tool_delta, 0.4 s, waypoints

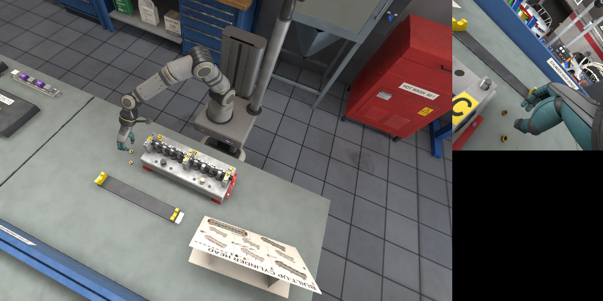R -347 867 478, 0 100 1, -51 1 -86, 24, tips 12 21 105, 20 57 106, 6 58 106. Base. Camera 990, 9 87 48, 99 -10 0

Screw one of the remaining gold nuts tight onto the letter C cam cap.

R461491588500500456500t500500500i500500500m500500500 B500500500
